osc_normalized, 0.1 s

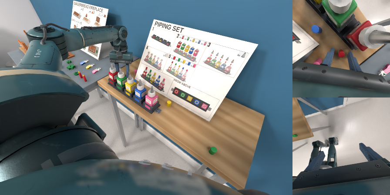R 287 -326 242, 0 0 -100, 0 -100 0, 110. L 438 539 18, -15 -10 -98, -56 83 0, 42. Base. Camera 90 54 432, 52 47 -72, 67 -75 0

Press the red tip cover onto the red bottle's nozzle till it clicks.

[0.000, 0.000, 0.000, 0.000, 0.000, 0.000, -1.00, -0.002, 0.002, -0.001, 0.000, 0.000, 0.000, 0.96, 0.000, 0.000, 0.000]
